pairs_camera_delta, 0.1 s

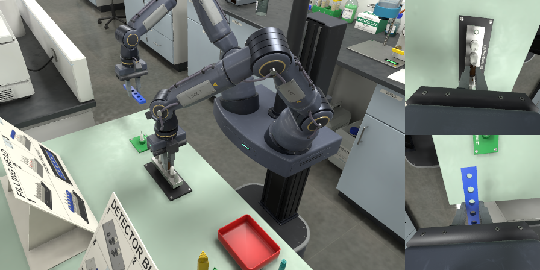R -267 -167 1269, -2 79 61, -83 32 -45, 25. L -109 93 1030, -2 79 61, 83 -32 45, 11. Base. Camera 778, 2 -79 -61

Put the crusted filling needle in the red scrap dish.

R: position x=+0 y=+0 z=+0 rotation rx=+0.1 ry=+0.0 rz=+0.0 grip=-25 | L: position x=+0 y=-10 z=-7 grip=-11 | base forward=+0 left=+0 turn_left=+0.0
